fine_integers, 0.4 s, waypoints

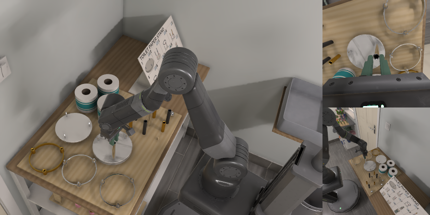R 508 104 924, 0 0 -100, 0 100 0, 16. Base. Camera 39 702 2066, 27 -58 -76, -83 -54 11
50759,10357,92426,8,-31409,-19,1578,0,0,0

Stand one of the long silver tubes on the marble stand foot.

50812,10320,92265,8,-31415,-24,2,-6,7,0
